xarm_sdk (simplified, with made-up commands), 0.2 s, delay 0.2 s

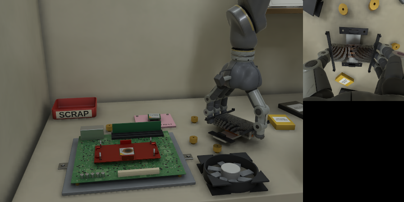R 432 -103 46, 0 0 -100, 94 -34 0, 121, tips 0 -76 176, 30 67 178, 0 68 178, -30 67 178. Base. Camera 202 707 398, 50 -80 -34, -85 -53 0
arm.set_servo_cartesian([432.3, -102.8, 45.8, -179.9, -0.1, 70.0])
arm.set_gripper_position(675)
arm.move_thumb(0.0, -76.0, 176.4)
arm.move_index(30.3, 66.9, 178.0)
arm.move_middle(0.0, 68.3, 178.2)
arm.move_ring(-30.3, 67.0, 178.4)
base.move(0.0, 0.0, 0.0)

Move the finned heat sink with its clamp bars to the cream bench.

arm.set_servo_cartesian([432.6, -102.8, 40.0, -180.1, 0.4, 69.4])
arm.set_gripper_position(590)
arm.move_thumb(0.0, -68.7, 177.6)
arm.move_index(30.3, 61.9, 179.0)
arm.move_middle(0.0, 64.3, 179.2)
arm.move_ring(-30.3, 63.0, 178.7)
base.move(-0.1, 0.0, 0.0)
